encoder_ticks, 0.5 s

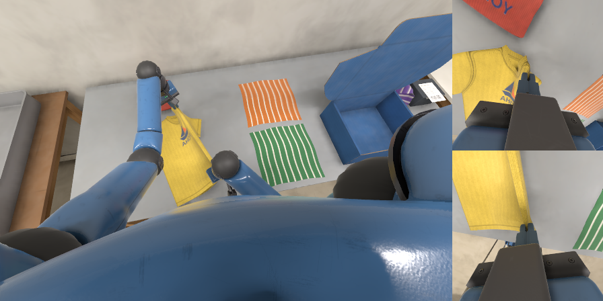R joints -46 -14 135 -6 -110 22, 293 -27 908, 20 7 -98, 36 -93 0, 4. L joints -7 35 71 8 -98 30, 654 114 908, 12 -15 -98, 35 -92 18, 4. Torso joints 692. Base. Camera 88 -12 1594, 39 -8 -92, -20 -98 0
1530,1891,3580,1985,801,2303,4,1968,2441,2855,2138,937,2389,4,692,0,0,2048

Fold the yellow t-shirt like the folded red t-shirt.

1604,1906,3637,1947,804,2059,4,2043,2392,3003,2182,919,2479,4,692,0,0,2048
